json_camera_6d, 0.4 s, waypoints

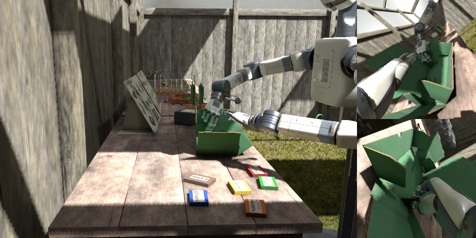R 140 45 1572, -41 89 21, -4 21 -98, 0, tips 15 40 124, 25 51 124, 9 52 124, -10 43 56, -22 42 51. L 218 58 1331, -45 63 63, 22 76 -61, 30, tips 56 -104 75, 27 -143 97, 4 -154 102, -17 -145 97, -40 -123 85. Base. Camera 428, 0 -98 -21
{"right": {"position": [0.140, 0.045, 1.572], "rotation": [0.911, 0.409, 0.053, -0.038, 0.211, -0.977], "gripper": 0.000, "thumb": [0.015, 0.040, 0.124], "index": [0.025, 0.051, 0.124], "middle": [0.009, 0.052, 0.124], "ring": [-0.010, 0.043, 0.056], "little": [-0.022, 0.042, 0.051]}, "left": {"position": [0.218, 0.058, 1.331], "rotation": [0.864, 0.132, 0.486, 0.224, 0.763, -0.606], "gripper": 0.030, "thumb": [0.056, -0.104, 0.075], "index": [0.027, -0.143, 0.097], "middle": [0.004, -0.154, 0.102], "ring": [-0.017, -0.145, 0.097], "little": [-0.040, -0.123, 0.085]}, "base": [0.000, 0.000, 0.000]}

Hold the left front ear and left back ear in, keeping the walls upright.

{"right": {"position": [0.140, 0.049, 1.574], "rotation": [0.917, 0.396, 0.049, -0.040, 0.215, -0.976], "gripper": 0.000, "thumb": [0.025, 0.072, 0.106], "index": [0.020, 0.040, 0.119], "middle": [0.005, 0.039, 0.119], "ring": [-0.010, 0.043, 0.056], "little": [-0.022, 0.042, 0.051]}, "left": {"position": [0.208, 0.117, 1.343], "rotation": [0.888, 0.044, 0.457, 0.282, 0.733, -0.619], "gripper": 0.029, "thumb": [0.056, -0.104, 0.075], "index": [0.027, -0.143, 0.097], "middle": [0.004, -0.153, 0.103], "ring": [-0.017, -0.144, 0.098], "little": [-0.040, -0.123, 0.085]}, "base": [0.000, 0.000, 0.000]}
